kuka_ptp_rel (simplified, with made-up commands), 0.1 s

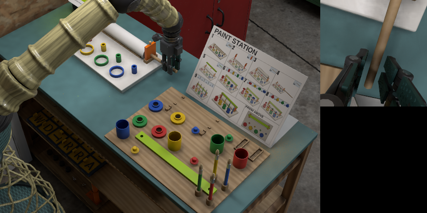R joints 122 11 18 87 -34 -43 -66, 840 -178 65, 0 -1 -100, 100 6 0, 30. Torso joints 618. Base. Camera -153 -1259 1407, 44 51 -73, 76 -65 0

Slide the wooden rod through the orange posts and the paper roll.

PTP_REL {A1 0.02, A2 0.86, A3 -0.35, A4 -0.08, A5 -0.20, A6 -0.08, A7 -0.79}
